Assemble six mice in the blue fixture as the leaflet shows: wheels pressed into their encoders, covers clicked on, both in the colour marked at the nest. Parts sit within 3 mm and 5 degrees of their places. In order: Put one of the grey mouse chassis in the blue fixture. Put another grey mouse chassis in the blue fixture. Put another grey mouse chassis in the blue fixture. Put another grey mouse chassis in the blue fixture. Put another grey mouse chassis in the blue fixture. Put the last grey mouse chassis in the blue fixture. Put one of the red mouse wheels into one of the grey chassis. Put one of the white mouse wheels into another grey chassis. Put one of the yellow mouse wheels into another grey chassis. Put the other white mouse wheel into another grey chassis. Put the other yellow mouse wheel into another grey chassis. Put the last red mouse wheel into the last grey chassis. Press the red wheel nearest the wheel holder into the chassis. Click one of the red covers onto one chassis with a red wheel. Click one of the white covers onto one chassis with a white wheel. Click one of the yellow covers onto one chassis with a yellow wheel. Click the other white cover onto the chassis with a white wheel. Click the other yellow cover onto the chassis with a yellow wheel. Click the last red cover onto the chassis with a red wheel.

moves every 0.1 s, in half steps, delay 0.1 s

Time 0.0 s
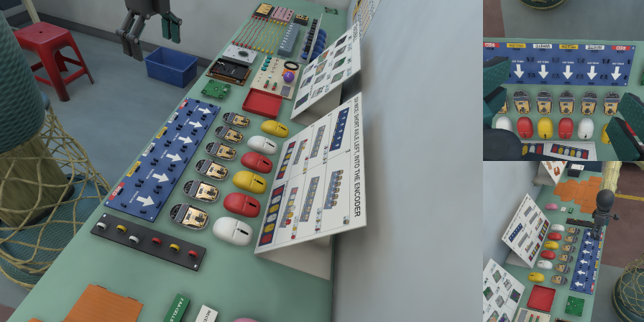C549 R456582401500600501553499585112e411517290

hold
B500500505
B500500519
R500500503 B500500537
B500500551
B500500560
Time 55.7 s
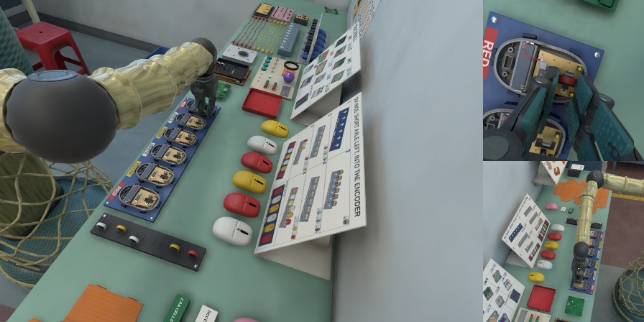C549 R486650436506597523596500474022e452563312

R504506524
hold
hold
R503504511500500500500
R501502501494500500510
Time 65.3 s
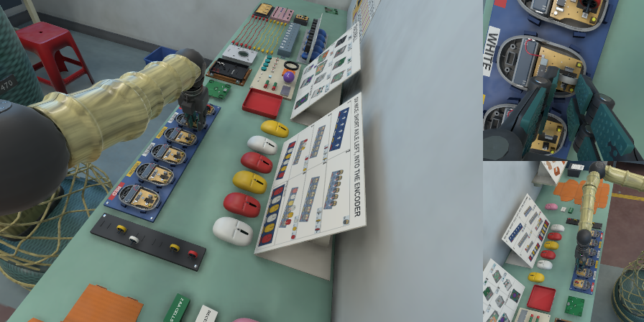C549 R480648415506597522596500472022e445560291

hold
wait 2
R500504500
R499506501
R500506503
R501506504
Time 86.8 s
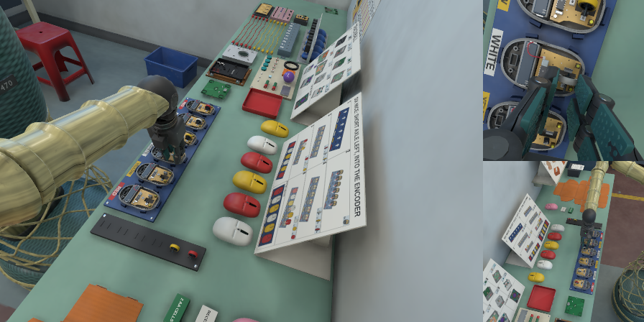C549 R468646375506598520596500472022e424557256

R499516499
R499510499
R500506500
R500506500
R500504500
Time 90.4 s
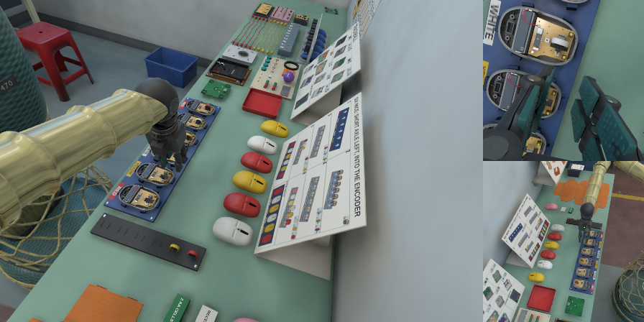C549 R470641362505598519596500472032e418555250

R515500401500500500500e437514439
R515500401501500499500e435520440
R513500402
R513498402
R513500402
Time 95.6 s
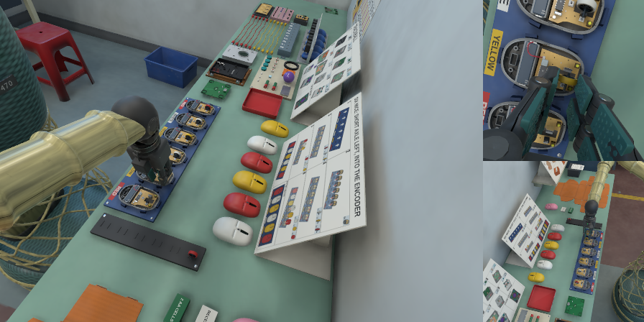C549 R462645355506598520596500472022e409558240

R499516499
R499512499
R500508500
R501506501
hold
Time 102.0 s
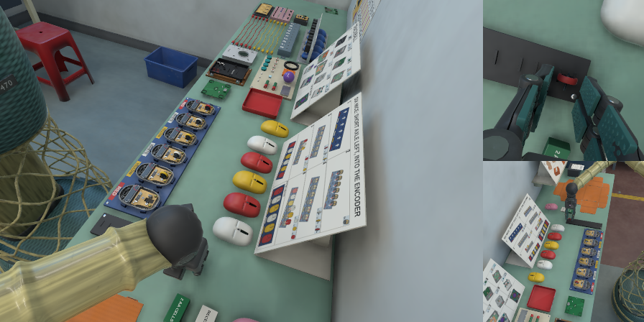C549 R489651301506598520596500472034e390566225

R500498500
hold
hold
hold
R500490500
R497480503
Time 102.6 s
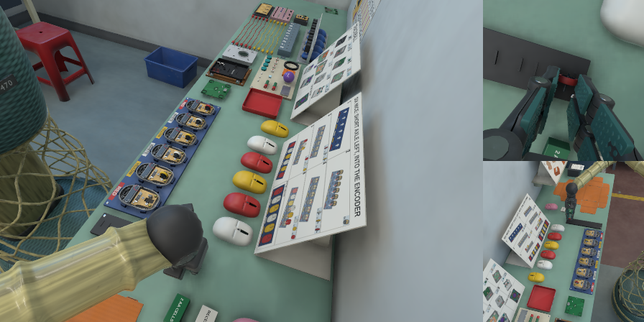C549 R489651301506598520596500472022e390566225

R487472515
R473468530e492490497
R456474546e492492497
R442484560e492490497
R435494570e497490500
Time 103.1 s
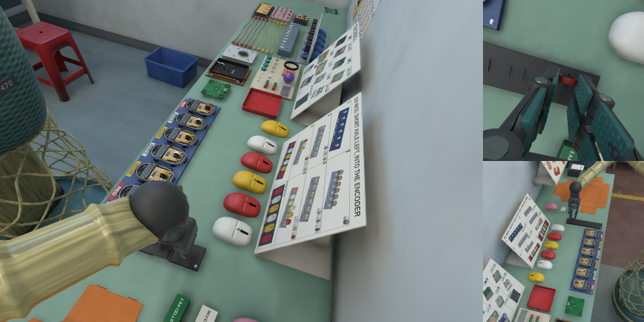C549 R482644308506598520596499472022e388563224

R433498572e503496503
R435500570
R435502568
R439502563
R447502555500498500500
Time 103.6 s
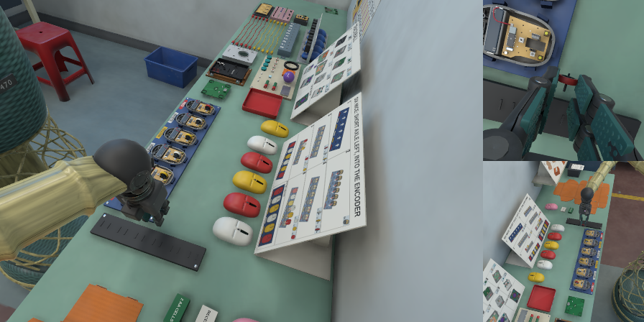C549 R464644327506598520596499472022e388561224

R460508542
R473512530
R487508515
hold
hold
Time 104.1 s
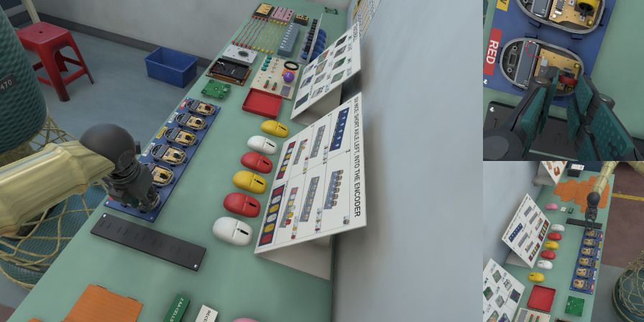C549 R456646335506598520596500473022e390560226

hold
R499508501501500501500
R497514500503500500500
R499514499
R499510499
R500510500
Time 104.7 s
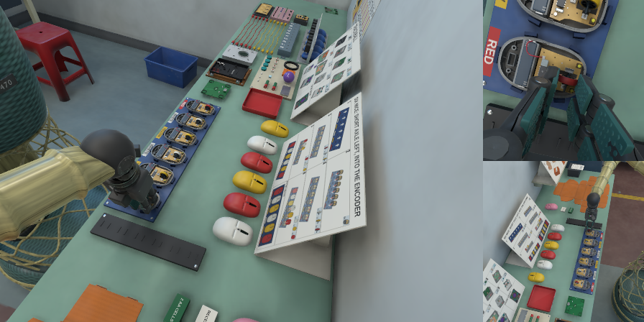C549 R456648335506598521596500472022e390561225

R501508501
hold
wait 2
R499502501
R499504501
R500502503
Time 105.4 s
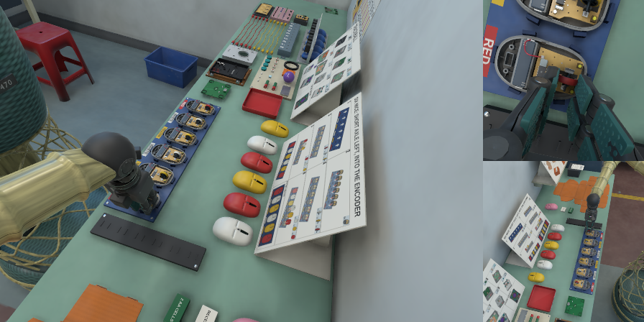C549 R456650335506598521596500472022e390562225

R501500504
R501500510e507506504
R503500514
R504500516
R503500517504498499500
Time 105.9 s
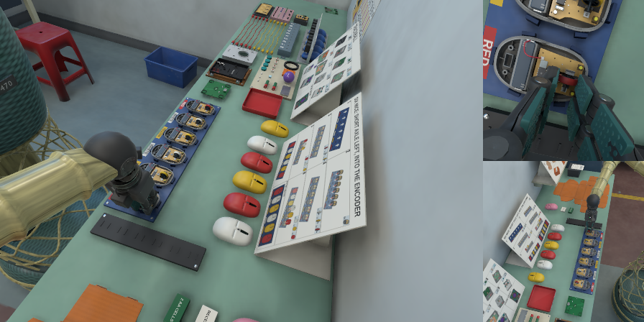C549 R456650335506598520596500472022e392562226

R503500520
R504500524
hold
hold
R504502524507498496500
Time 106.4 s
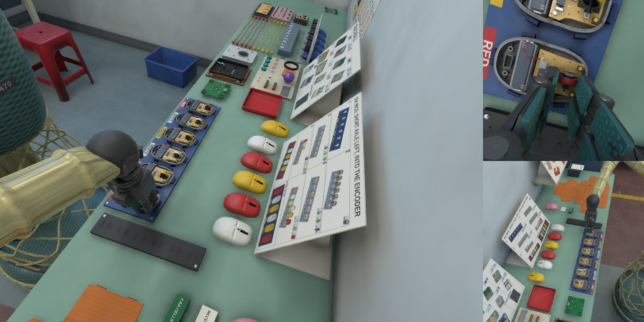C549 R456650335505598519596500473022e393562227

hold
hold
R504500518509500497500
R503498514
R501498513510500496500
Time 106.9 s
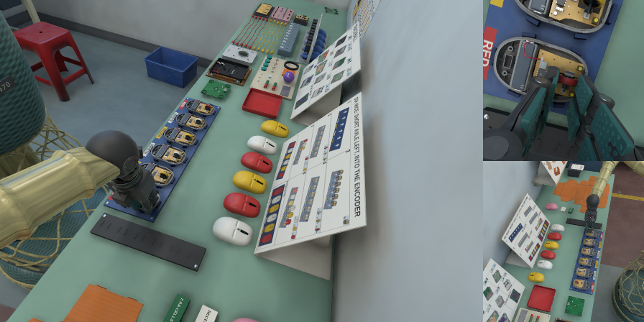C549 R456650335505598520596501473022e394562228

hold
R503498514
R503498517507500496500
R504498518
R504500521504500496500
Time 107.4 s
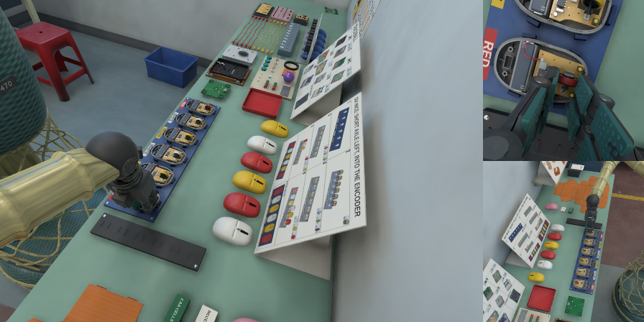C549 R456650336505598521596501473022e392562227

R504500524504498496500
R506500525
hold
hold
R501500513501500499500
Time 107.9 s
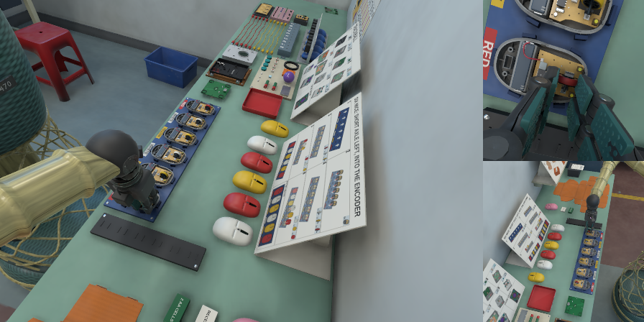C549 R456650336505598520596500473022e393562227

R500498503497502500510
R500498503
R501498501
R499500499
R499500496
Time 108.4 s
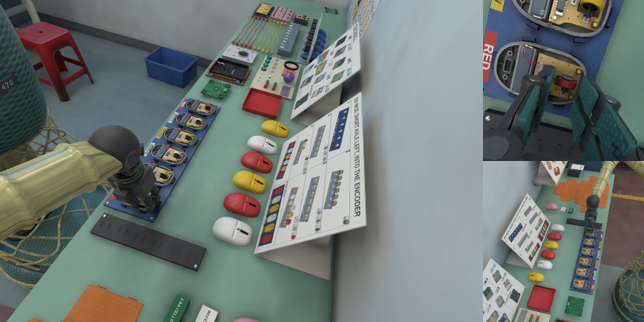C549 R456650336505598518596500473032e394561228

hold
hold
hold
R501500501
R500498503
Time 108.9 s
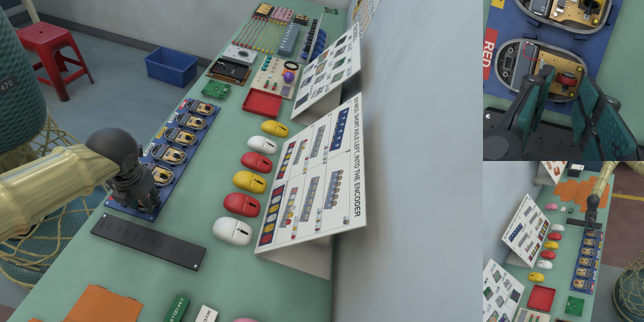C549 R456650336505598518596500472032e393561227

R500486503
R500474500499498499500
R501476501497484500500e503492503
R503484503496470501500e511496509
R504494504496464501500e514498509
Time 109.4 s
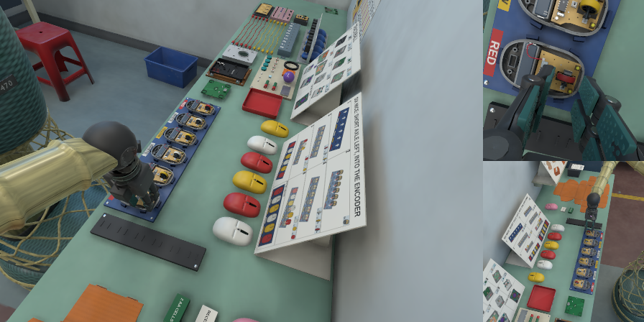C549 R456646336505598518597499477032e393559227

R503496503496462501500
R503496503496462501500
R503498503496462499500
R503498503496462499500
R503500503496462499500
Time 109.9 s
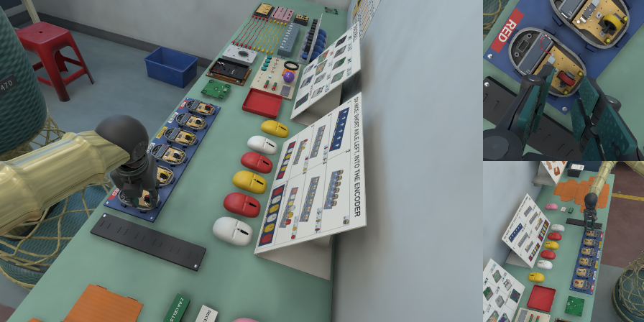C549 R457645336499599514599500512032e396558230

R504500504496462499500
R504500504496462499500
R503498503496464499500e514502511
R503500503496464499500
R503500503496462499500
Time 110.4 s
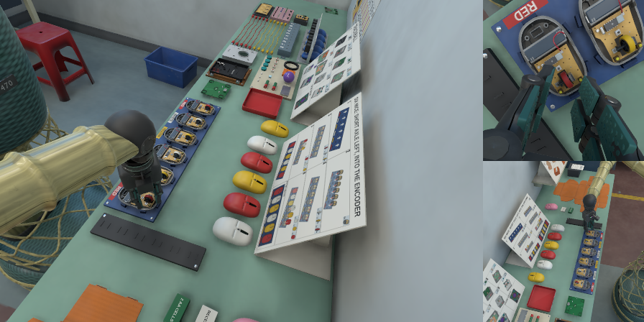C549 R458644337496599510589499546032e400558233

R503500503496462499500
R503500503496462496500
R504500501496462496500
R503500503497462497500
R504500504497462497500e507506501
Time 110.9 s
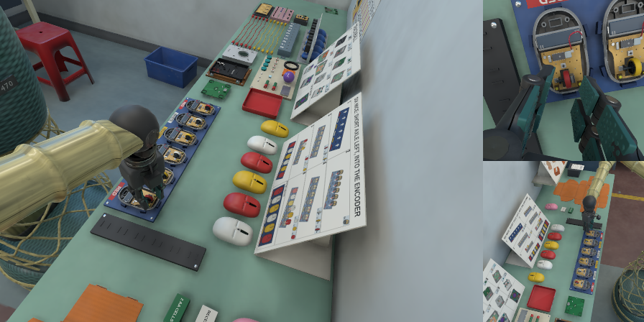C549 R459645337496600504567499575032e403557235

R504500504497462497500
R504500501499464496500
R504502501499462496500
R503502503499464496500
R501502501499478499500
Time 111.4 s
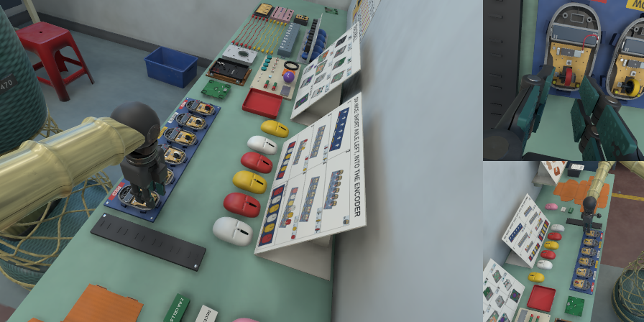C549 R460645338499600502536499593032e405557236

hold
hold
hold
R499508501
R499518501
R500520500
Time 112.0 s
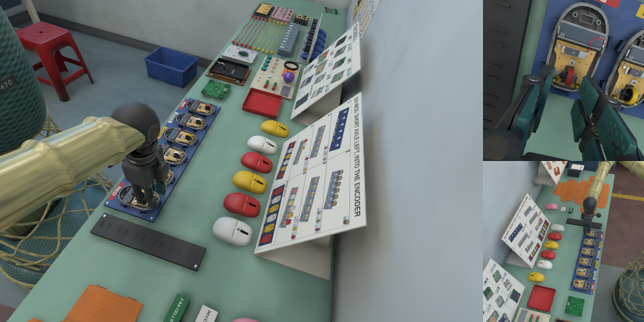C549 R460646338499600501527499596032e405557237

R501516501
R501510501
hold
hold
R499500501
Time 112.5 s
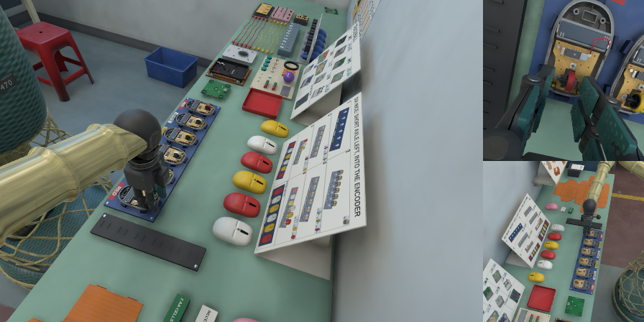C549 R460649338499600501527499596032e406559237

hold
hold
R500500500500500500482
hold
hold
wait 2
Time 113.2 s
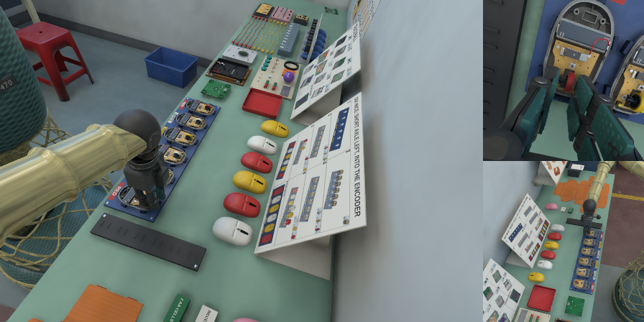C549 R460649338499600501527499596022e406559237

hold
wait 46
R500500500500500500510
hold
hold
hold
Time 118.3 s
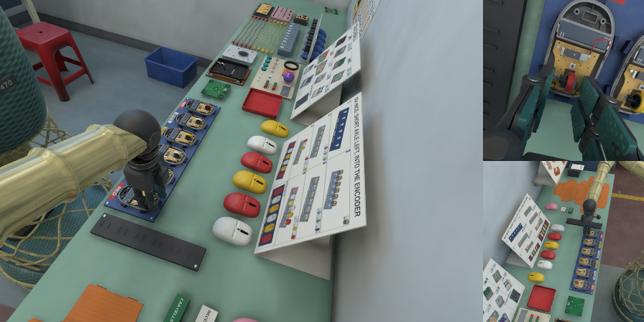C549 R460650338499600501527499596032e406559237

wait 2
R499486501
R503474503
R521468516
R542470529499500499539e531490528
R566480541499502499500
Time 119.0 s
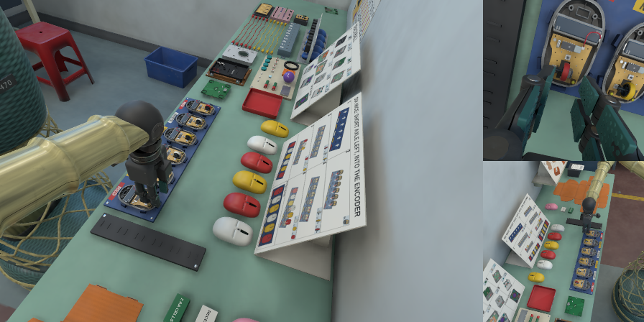C549 R463644340500600501527499596032e407557238

R580492550
R587496554501502499500
R586498556500502497500
R587500554500502497500
R586502556500502497500
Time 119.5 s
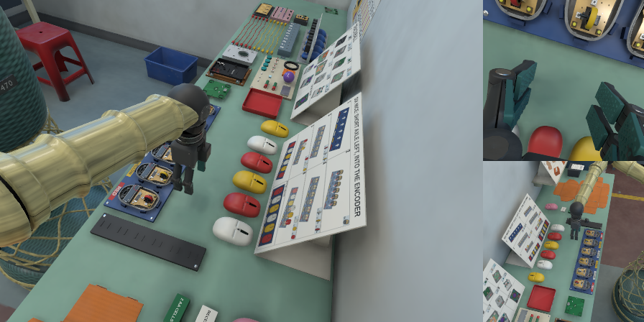C549 R485642354500600501529499596071e422556253

R587502554500504497500e555516570
R589500556
R589500556500502497500
R586500556500502497500
R587500554500502497500
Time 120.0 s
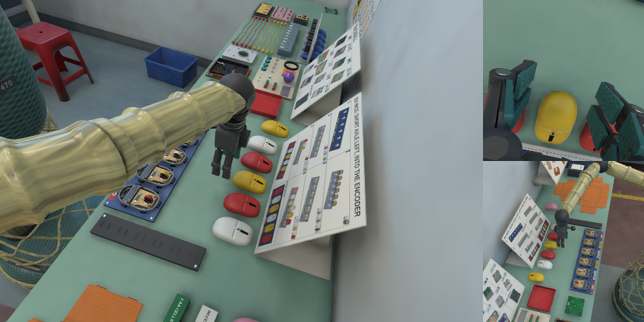C549 R509642369500600501531499595071e437559273

R586502553500502497500
R580506550499502496500
R569512544499502496500
R548518531
R530524519
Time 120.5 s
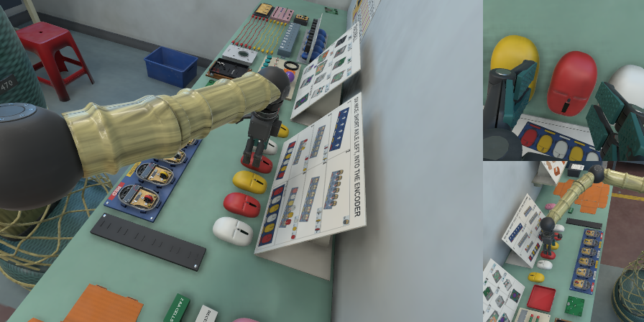C549 R529644382501600500533500594071e447563295

R516518507
hold
hold
hold
R499514499
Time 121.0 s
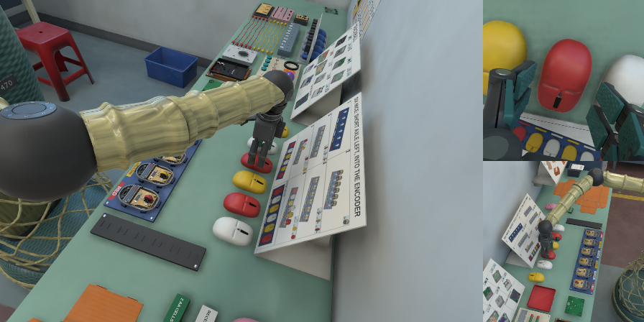C549 R532647383502600500533499594071e449566300

R499528499
R499532499
R501526499
R500518500
R499512501
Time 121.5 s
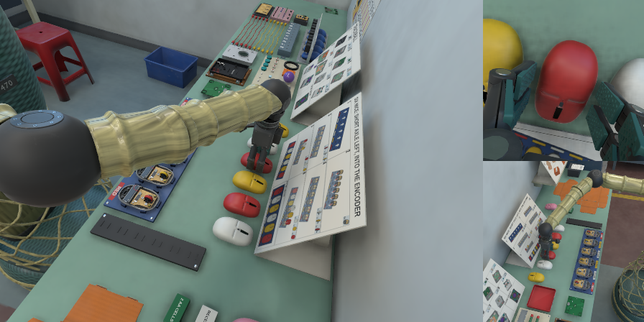C549 R532653383502600500533499594071e449569300

hold
hold
R500500500500500500490
hold
R500500500
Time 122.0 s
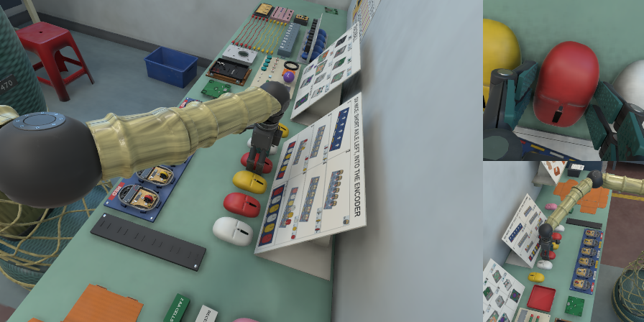C549 R532654383502600500533499594063e449570300

hold
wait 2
R500488500
R499474501
R490456513
R476448527
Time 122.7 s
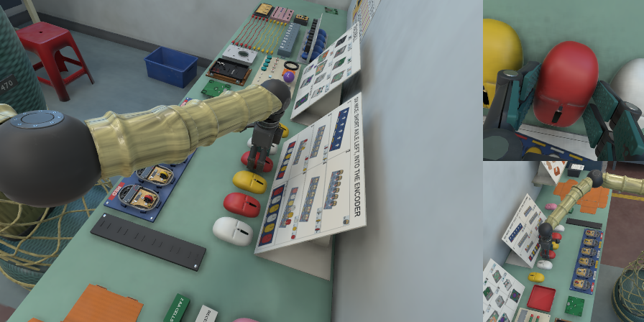C549 R532652383502600500533499594062e449569300

R456456552
R439474572500498500500
R427490583501496501500
R427496583
R427500583500498503500
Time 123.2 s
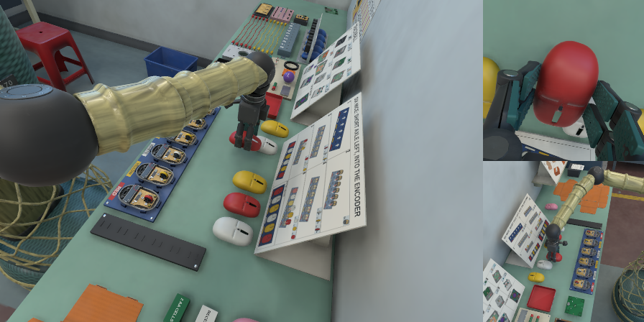C549 R519643398502600500532499595062e449562303

R429500584500498503500
R426500587500496503500
R426500584
R427500583501498501500
R429500582501498501500e508504548
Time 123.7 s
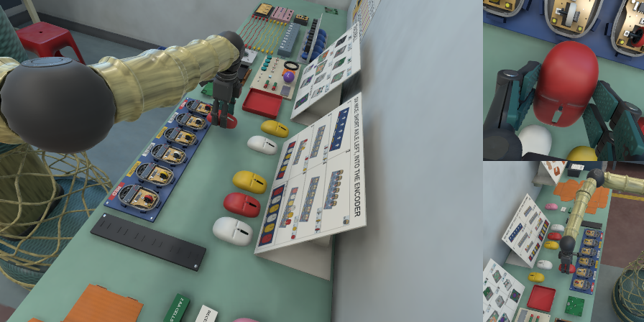C549 R499643421501600500530500595062e451559314

R433500577501498501500
R440502570501498501500
R453506555501498501500
R466510539
R484506518
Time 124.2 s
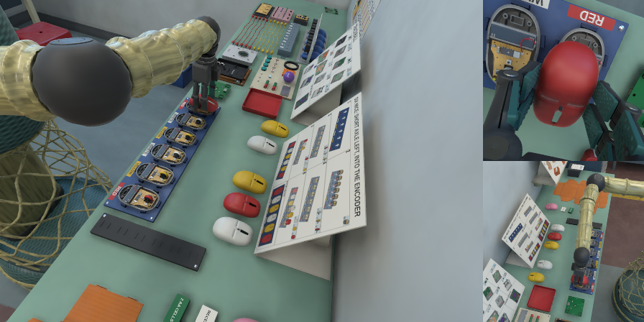C549 R482643440500600501528499596062e453559327

R496502504
hold
hold
R500512500501498501490
R500522500
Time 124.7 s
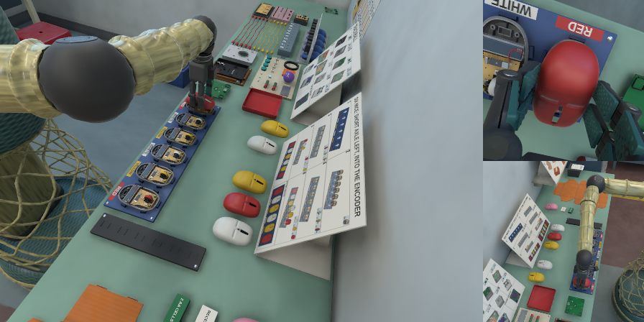C549 R480644442500600501528499596063e453560329

R500524500
R500518500
R499512501
R499510501
R500508503
